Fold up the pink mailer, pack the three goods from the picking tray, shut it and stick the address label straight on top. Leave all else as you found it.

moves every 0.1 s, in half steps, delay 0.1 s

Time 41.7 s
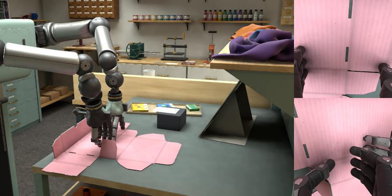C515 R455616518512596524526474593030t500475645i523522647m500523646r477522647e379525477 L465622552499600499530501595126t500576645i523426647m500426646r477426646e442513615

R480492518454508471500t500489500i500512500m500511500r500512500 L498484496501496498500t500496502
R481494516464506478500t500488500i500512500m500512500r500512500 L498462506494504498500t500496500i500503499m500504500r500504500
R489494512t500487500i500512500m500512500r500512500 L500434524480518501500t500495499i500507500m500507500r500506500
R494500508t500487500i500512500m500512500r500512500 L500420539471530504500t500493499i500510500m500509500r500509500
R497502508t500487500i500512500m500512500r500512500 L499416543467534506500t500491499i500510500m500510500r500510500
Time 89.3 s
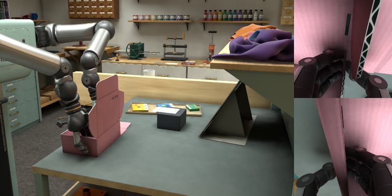C515 R445620504530595491530500595006t500489643i523512645m500512646r477512647e373514472 L459620556536592486527504596000t500510645i523495643m500494646r477494646e446518630

R502500508i500501500m500501500r500501500
R502500508t500500499i500501500m500501500r500501500
R503500509t500499499i500503500m500503500r500503500
R502500511t500493500i500509501m500508500r500509500e507496507
R502500511t500491500i500512501m500508500
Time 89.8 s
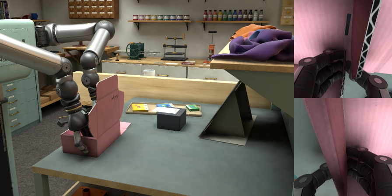C515 R445620505530595491531500595016t500483644i523517645m500516646r477516647e374514473 L459620556536592486527504596000t500510645i523495643m500494646r477494646e446518630

R503500509t500491501i500513502
R503500507t500492500i500510501
R501500506t500494501i500503501
R501500506t500499500i500499500m500501500
Rt500502500i500495500
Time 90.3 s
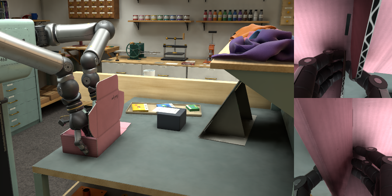C515 R446620507530595491530500595032t500473645i523528647m500523646r477522647e375514474 L459620556536592486527504596000t500510645i523495643m500494646r477494646e446518630

Rt500503500i500495500
Rt500501500i500499500r500498499
Rt500505499i500498500m500497500r500496499
Rt500510497i500496499m500495499r500494498
Rt500511497m500495499r500494499
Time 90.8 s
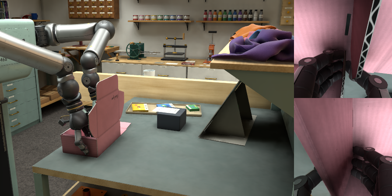C515 R446620507529595491531500595029t500475644i523525647m500522646r477520646e375514474 L459620556536592486527504596000t500510645i523495643m500494646r477494646e446518630

Ri500495498m500494499r500495499
Rt500507498i500497499m500496499
R501498506t500504499i500499500m500498500r500498500
Rt500502500i500501501m500501501r500500501
R498490506504498501500t500501500i500502501m500502501r500501501
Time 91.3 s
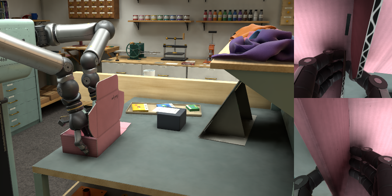C515 R446620506529595491531500595024t500477644i523521646m500519646r477517646e375514474 L459620556536592486527504596000t500510645i523495643m500494646r477494646e446518630

R494476505512496503500t500500501
R491466503518496505500i500502500r500501500
R490460500521496505500t500501500
R487464498525496505500
R486470495532494503500t500501499
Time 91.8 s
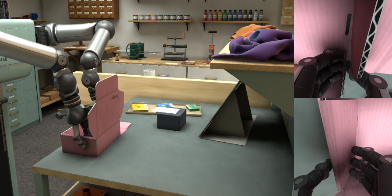C515 R443612507526596508527485595028t500475646i523524646m500521647r477518647e366512467 L459620556536592486527504596000t500510645i523495642m500494646r477493646e446518630

R486480495539494500500
R485488494544494496500t500501499i500499500m500499500r500499500e438528455
R483490493548494494500e438530460
R486490493549494495500t500501500m500502500r500504500e445538467
R485492494549494495500t500500501i500499500e452546474
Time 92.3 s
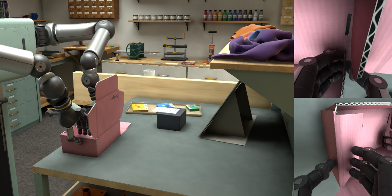C515 R439608506527584547521447582026t500476644i523524646m500520647r477518647e350519456 L459620556536592486527504596000t500510645i523495642m500494646r477493646e446518630

R486492495549494495500
R487490494549494495500
R485492494549494495500
R486494495539496496500t500504500i500498501m500497500r500496500
R494498498521498498500t500506499i500496500m500495500r500495500
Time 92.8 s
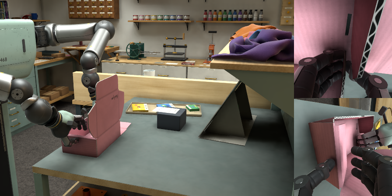C515 R435605505528555579515417553028t500477645i523523646m500522647r477522647e342531452 L459620556536592486527504596000t500510645i523495642m500494646r477493646e446518630

Rt500506499i500495500m500495500r500495500
Rt500505500i500495500m500495500r500495500
Rt500501500i500495500m500496500r500497500
Rt500503499i500499500m500499500
Rt500505498i500500499m500499499r500499499
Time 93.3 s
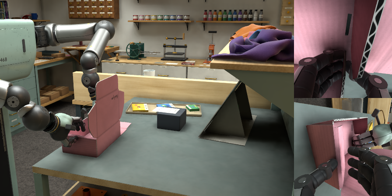C515 R435605505528553580515415551017t500482645i523517647m500516647r477515647e342532452 L459620556536592486527504596000t500510645i523495642m500494646r477493646e446518630

Rt500507498i500498499m500498499r500497499
hold
Rm500498500
R501502503
R501508503t500498501i500500501m500501501r500502501
R501514503t500497502
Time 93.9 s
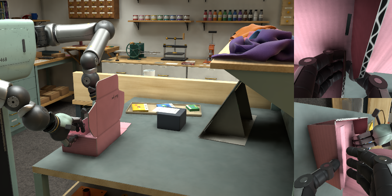C515 R435606505528553580515415551010t500486644i523515646m500514646r477513646e342532452 L459620556536592486527504596000t500510645i523495642m500494646r477493646e446518630

R501516503
R500518500t500497501
R500518500t500497501
R500514500
Rt500499500
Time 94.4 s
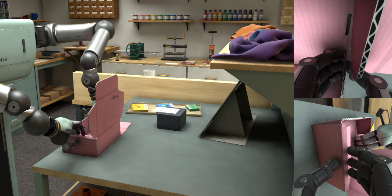C515 R434609504528553580514415551016t500483645i523517647m500517647r477516647e343534453 L459620556536592486527504596000t500510645i523495642m500494646r477493646e446518630

Rt500501499i500497499m500498499
Ri500496499m500497499
Ri500495499m500496499r500498499
Ri500494499r500497499
Rm500495499
Ri500493499
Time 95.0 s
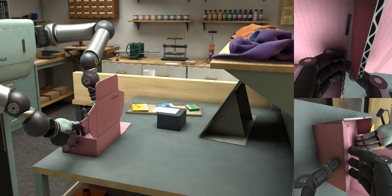C515 R434609504528552581514415551016t500483645i523518647m500517647r477516647e343534453 L459620556536592486527504596000t500510645i523495642m500494646r477493646e446518630

Rm500495499r500497499
Ri500493498m500495499r500497499
Ri500493498m500495499r500497499
Ri500492498m500495499
Rm500495499r500497500
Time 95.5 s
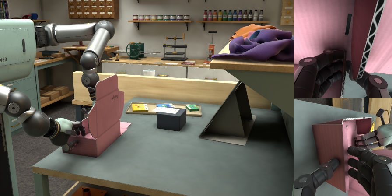C515 R435609504528552581514415550015t500483645i523517647m500516647r477516646e343534453 L459620556536592486527504596000t500510645i523495642m500494646r477493646e446518630

R500510500i500492498
R500514500m500495498
R500516500i500492497m500494498r500497499
R498518499
Ri500491497r500496499
